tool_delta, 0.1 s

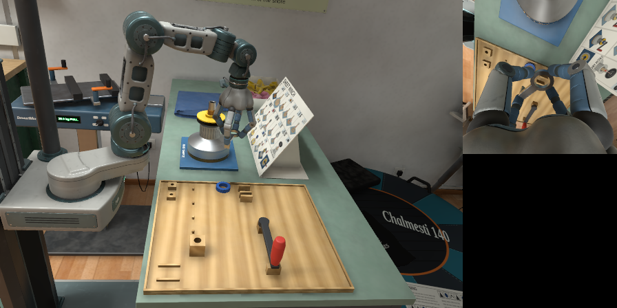R 58 509 1033, 0 100 0, 96 0 -27, 39, tips 0 -27 157, 34 0 157, 0 31 157, -65 0 158. Base. Camera 1550, 5 50 87, 99 -10 0

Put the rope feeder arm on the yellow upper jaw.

R533467469500500517485t500513494i477502490m500480491r524502498 B500500500
